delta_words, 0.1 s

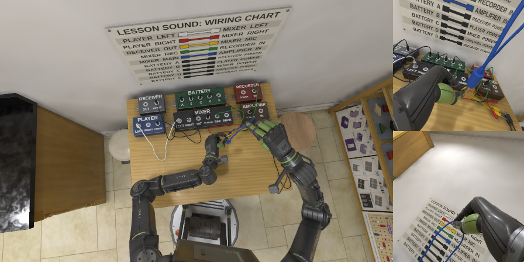R 168 672 164, -62 41 67, -27 -91 31, 0, tips 15 41 125, 17 51 125, 7 45 63, -10 43 56, -22 42 51. L 132 1002 185, 68 61 40, 50 0 -87, 0, tips 16 -40 124, 17 -56 125, 7 -44 68, -10 -40 61, -21 -40 55. Base. Camera 1965, 0 98 21, 100 0 0

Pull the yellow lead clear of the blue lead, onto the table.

R right 0 tipaway 0 open 1t501516494i502486495m500500500r500500500l500500500 L right 0t501487495i502512496m500500497r500499497l500499498 B500500500
